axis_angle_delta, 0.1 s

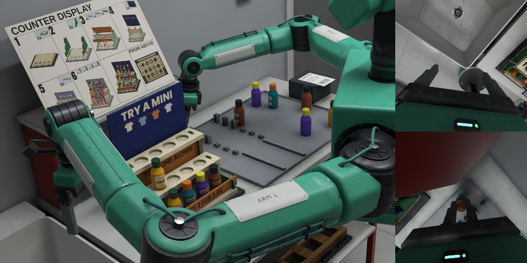R 678 -367 93, 17 10 -98, 49 -87 0, 22. L 617 343 259, 0 0 -100, 0 -100 0, 110. Base. Camera 35 1181 939, 32 -83 -46, -94 -32 -8

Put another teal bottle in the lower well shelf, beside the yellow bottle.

right position: 0.0 -0.1 0.9; rotation: -0.28 -0.90 -0.34 0.1; gripper: 0.0
left position: 0.0 0.0 0.0
base: 0.0 0.0 0.0
